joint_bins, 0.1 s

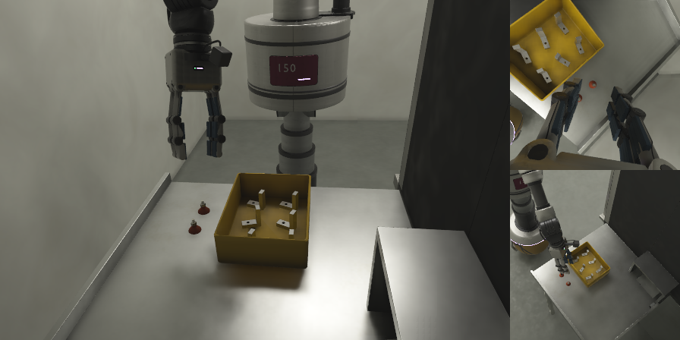R joints 13 61 68 12 31 -59, 713 -133 161, 37 2 -93, 56 -80 20, 51. Torso joints 254. Camera 1256 72 433, -85 -16 -50, -16 99 -6

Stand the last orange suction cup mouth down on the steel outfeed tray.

done
